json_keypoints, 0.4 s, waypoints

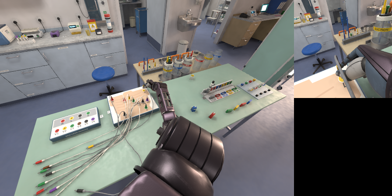R 457 -578 927, 72 22 -66, 29 -96 -1, 1, tips 13 30 105, 13 49 106, 6 38 53, -9 36 47, -18 35 43. Base. Head -56 48. Camera 94 -69 1482, 37 -56 -74, -83 -55 0
{"arm": {"points": [371.0, -604.3, 1006.5, 454.0, -567.6, 927.3, 460.1, -587.9, 927.1], "thumb": [12.8, 30.0, 104.6], "index": [13.1, 49.4, 105.7], "middle": [5.6, 38.2, 52.7], "ring": [-8.5, 36.1, 47.3], "little": [-18.4, 35.2, 43.2]}, "base": [0.0, 0.0, 0.000], "head": [-0.986, 0.830]}

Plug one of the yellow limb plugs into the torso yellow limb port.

{"arm": {"points": [371.0, -604.6, 988.3, 454.6, -568.1, 909.6, 460.4, -587.2, 909.4], "thumb": [13.8, 40.6, 101.3], "index": [14.8, 38.9, 102.4], "middle": [5.6, 37.7, 52.9], "ring": [-8.1, 35.6, 47.9], "little": [-18.1, 35.3, 43.4]}, "base": [1.2, 0.3, 0.000]}
